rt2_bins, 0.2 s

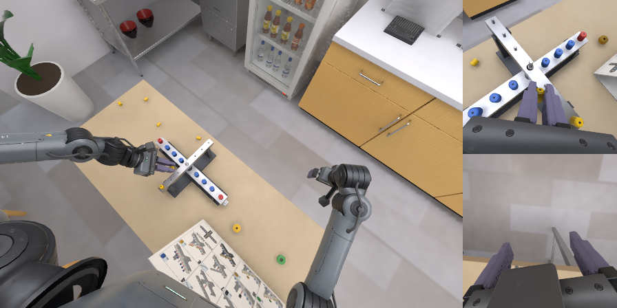R 519 -214 964, 21 0 -98, 0 -100 0, 94. L 303 326 992, 28 -56 -78, -89 -45 1, 14. Base. Head 26 69. Camera 210 25 1687, 33 16 -93, 44 -90 0

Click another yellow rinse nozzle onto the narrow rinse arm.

0 128 128 128 128 128 128 0 127 122 132 84 107 105 255 128 128 128 128 128
